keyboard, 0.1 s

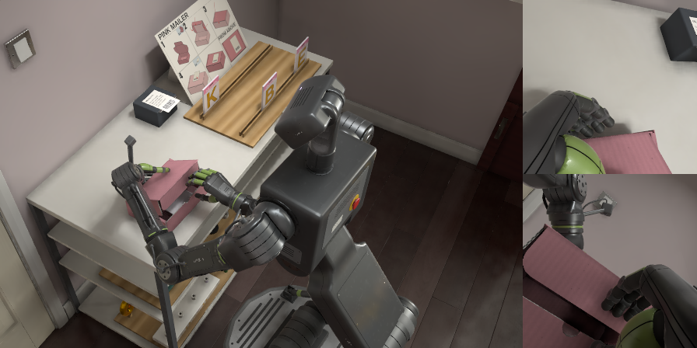R -160 1369 1149, -73 53 43, -46 -85 27, 36, tips 15 21 124, 22 71 126, 4 72 126, -12 73 121, -27 75 109. L -283 1367 1219, 67 55 50, 74 -50 -44, 65, tips 19 -6 125, 21 -86 126, 4 -87 125, -13 -89 122, -28 -91 108. Base. Camera 2221, 3 75 66, 100 -4 0

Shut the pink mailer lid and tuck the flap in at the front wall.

R> d2 f6 L> d2 f2 s1 i1 j2 z2 thumb 0 1 0 index 0 -1 1
